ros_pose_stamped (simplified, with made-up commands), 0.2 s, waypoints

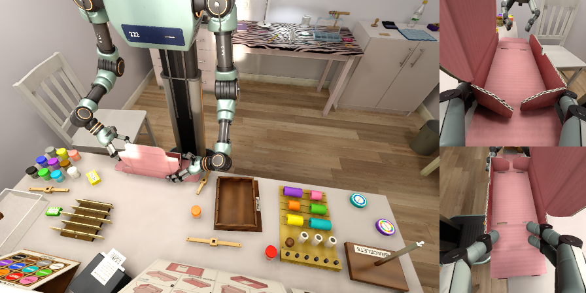R 342 -140 64, 8 68 -73, 100 -3 8, 43, tips 0 -30 146, 12 29 146, -12 31 146. L 361 84 24, -3 -91 -41, -100 3 1, 117, tips 0 75 144, 12 -59 151, -12 -58 147. Base. Camera 905 373 817, -66 -10 -74, -16 99 1
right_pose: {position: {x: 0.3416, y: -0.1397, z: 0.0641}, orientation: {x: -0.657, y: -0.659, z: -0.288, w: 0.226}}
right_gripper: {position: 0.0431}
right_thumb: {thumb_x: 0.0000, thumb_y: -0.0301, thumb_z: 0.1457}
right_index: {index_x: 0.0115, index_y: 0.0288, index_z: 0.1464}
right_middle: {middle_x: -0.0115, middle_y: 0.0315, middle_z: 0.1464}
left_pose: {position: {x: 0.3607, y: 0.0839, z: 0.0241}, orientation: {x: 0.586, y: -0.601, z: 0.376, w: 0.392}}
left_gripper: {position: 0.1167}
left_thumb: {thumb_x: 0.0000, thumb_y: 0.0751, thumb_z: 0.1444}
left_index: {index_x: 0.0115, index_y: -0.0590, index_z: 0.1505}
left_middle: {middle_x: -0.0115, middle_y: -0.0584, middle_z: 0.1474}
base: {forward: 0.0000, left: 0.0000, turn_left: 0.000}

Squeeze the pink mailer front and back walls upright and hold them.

right_pose: {position: {x: 0.3340, y: -0.1713, z: 0.0550}, orientation: {x: -0.671, y: -0.656, z: -0.252, w: 0.235}}
right_gripper: {position: 0.0418}
right_thumb: {thumb_x: 0.0000, thumb_y: -0.0306, thumb_z: 0.1449}
right_index: {index_x: 0.0115, index_y: 0.0285, index_z: 0.1468}
right_middle: {middle_x: -0.0115, middle_y: 0.0287, middle_z: 0.1466}
left_pose: {position: {x: 0.3617, y: 0.0847, z: 0.0229}, orientation: {x: 0.586, y: -0.605, z: 0.374, w: 0.388}}
left_gripper: {position: 0.1023}
left_thumb: {thumb_x: 0.0000, thumb_y: 0.0542, thumb_z: 0.1505}
left_index: {index_x: 0.0115, index_y: -0.0531, index_z: 0.1515}
left_middle: {middle_x: -0.0115, middle_y: -0.0289, middle_z: 0.1464}
base: {forward: -0.0001, left: 0.0000, turn_left: 0.000}
